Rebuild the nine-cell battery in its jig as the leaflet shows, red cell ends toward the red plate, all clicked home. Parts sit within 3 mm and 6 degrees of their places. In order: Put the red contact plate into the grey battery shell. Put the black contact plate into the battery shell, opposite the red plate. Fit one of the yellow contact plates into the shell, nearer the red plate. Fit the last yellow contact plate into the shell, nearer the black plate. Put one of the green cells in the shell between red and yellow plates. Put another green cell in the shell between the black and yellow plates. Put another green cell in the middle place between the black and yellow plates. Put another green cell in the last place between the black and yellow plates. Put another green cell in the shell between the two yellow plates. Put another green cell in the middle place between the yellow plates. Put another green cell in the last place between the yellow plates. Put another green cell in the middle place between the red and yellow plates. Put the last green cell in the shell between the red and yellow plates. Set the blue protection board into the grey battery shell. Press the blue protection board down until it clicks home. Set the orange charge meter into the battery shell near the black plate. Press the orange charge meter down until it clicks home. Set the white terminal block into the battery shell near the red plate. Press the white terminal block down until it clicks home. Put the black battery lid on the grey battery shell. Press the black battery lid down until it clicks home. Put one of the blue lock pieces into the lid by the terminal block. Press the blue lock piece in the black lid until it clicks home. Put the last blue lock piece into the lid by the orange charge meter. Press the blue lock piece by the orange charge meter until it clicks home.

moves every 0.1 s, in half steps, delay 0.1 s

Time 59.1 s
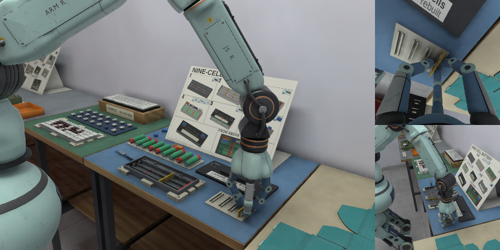C520 R538607400500600500575500434019t500483647i515508646m485509647e482478400

hold
Rt500506500i496498501m505497500
hold
Rt500506500i496498500
Rt500506499i494497499m505497499
Rt500506500m505497500
Rt500501500i495497500m501499500
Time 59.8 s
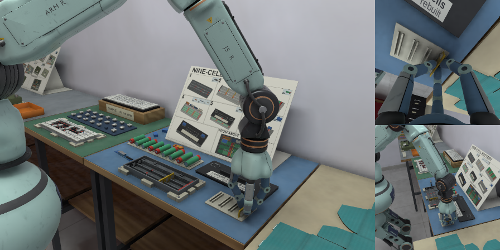C520 R538607400500600500575500434007t500489647i510507647m490506647e482478400

Rt500500499i495496499
Ri494496499
Rt500507497i496497497m505496497
Rt500510496i493495495m510494495
Rt500512495i492493493m512493494
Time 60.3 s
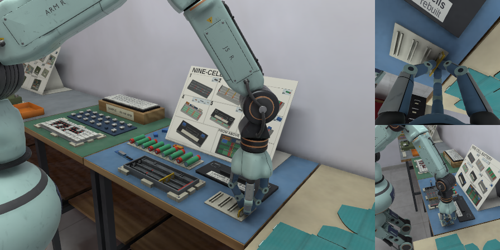C520 R538607400500600500575500434004t500490647i506506647m491506647e482478400

Ri491492493m510492494
R500494500
R500482500i492492494
R490470509m508493495
R471462522500498500500
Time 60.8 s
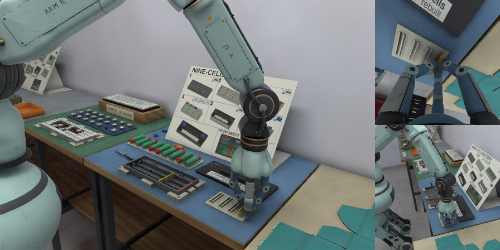C520 R538605400500600500575500434001t500490647i506505646m494505646e480476400

R442464540
R416474559
R401484571500500500500
R395492574500498500500
R392496577
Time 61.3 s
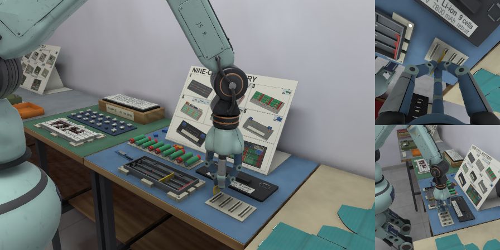C520 R521598412501600500575499434001t500490647i506505646m494505646e470465407

R393498575
R389500576500498500500
R393502575
R397504572
R413510562
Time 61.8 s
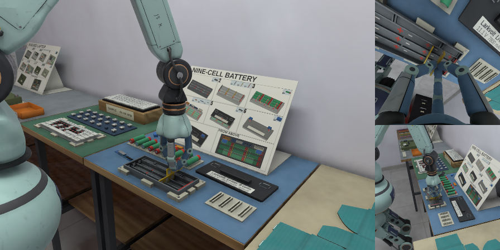C520 R488598434502600499577498436001t500490647i506505646m494505646e453456421

R434516548502498501500
R460520529
R483516513
hold
hold
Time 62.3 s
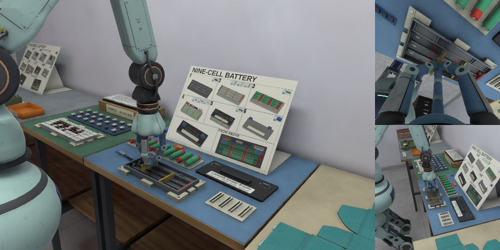C520 R475602443501600500577499436001t500490647i506505646m494505646e451457426

hold
R498502499507502504500
R497506497515502509500
R499508496512502505500
R500508498
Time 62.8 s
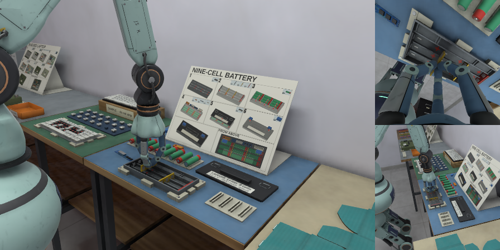C520 R474602443498600506576505436001t500490647i506505646m494505646e452457425

R498508500
R500508500
R500508500
R500508500
hold
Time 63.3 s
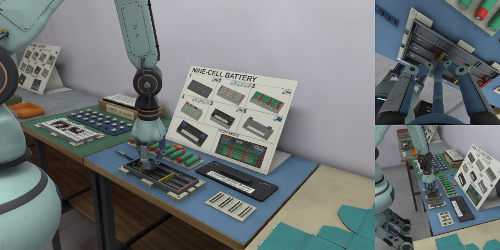C520 R474604443498600507576507435001t500490647i506505646m494505646e454459425

hold
hold
R500500500
R502500501
R503500503
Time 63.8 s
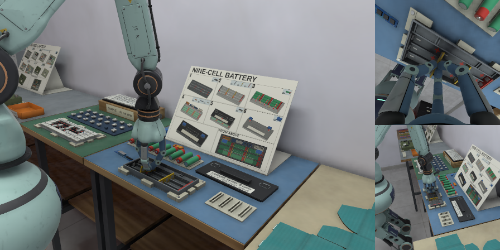C520 R474605443497600507576507435001t500490647i506505646m494505646e454459426

R503500503
R502502501
hold
R500504500
R500504500
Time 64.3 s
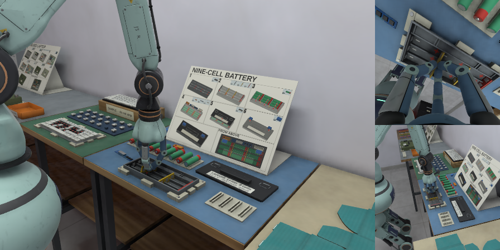C520 R475605443497600507576507435001t500490647i506505646m494505646e455460426

R500504500i492494495m508494495
hold
hold
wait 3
R498500500
hold
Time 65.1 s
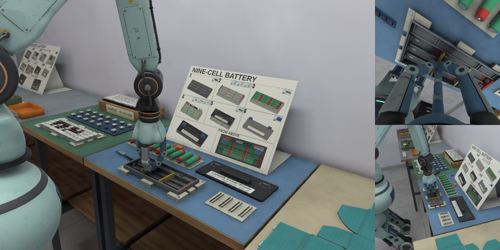C520 R475606443498600507576507435001t500490647i506505646m494505646e455460426

R500502500
R500504498
R500504498
R500504498
R500504500
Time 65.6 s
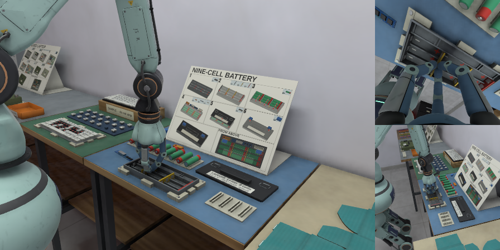C520 R475606443498600507576507435001t500490647i506505646m494505646e455460426

R500504500
hold
hold
Rt500508496i494495496m506495496
Rt500503499i498498499m502498499
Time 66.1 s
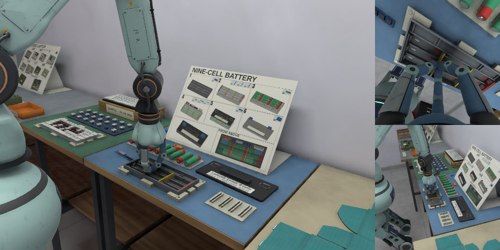C520 R475607443498600507576507435001t500490647i506505646m494505646e456461427

Rt500499500i501501500m499501500
Rt500497500i503502500m497502500
Rt500495500i504502500m496502500
Rt500495499i504501500m495501500
Rt500497499i504501500
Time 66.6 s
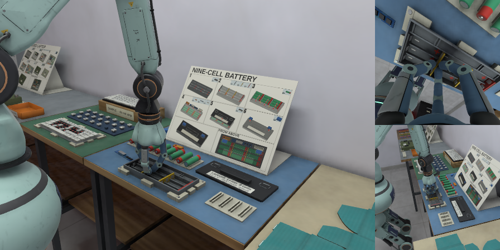C520 R475607443498600507576507435010t500485647i510507646m491507646e456461427

Rt500500499i503500500m496500500
hold
Rm497500501
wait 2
R500484500t500491500i508504500m489506500
R505470503m488507500
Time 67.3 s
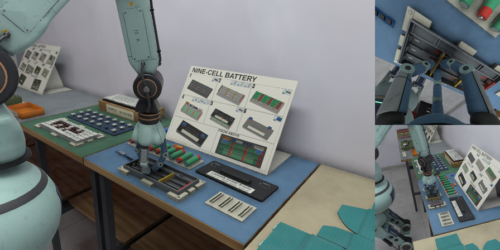C520 R475607443498600507576507435013t500485647i512507646m487507646e456461427

R534466518500500502500t500493500m493505500
R567470535501498504500m499501500
R595480550500498506500
R609490557500500506500
R605502554500500506500
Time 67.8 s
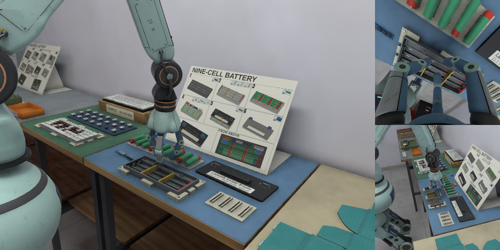C520 R490599452494600507576509436031t500477647i520511646m479512646e459463426

R588510546501498506500
R562514534
R536514520
R515508509
R502504501
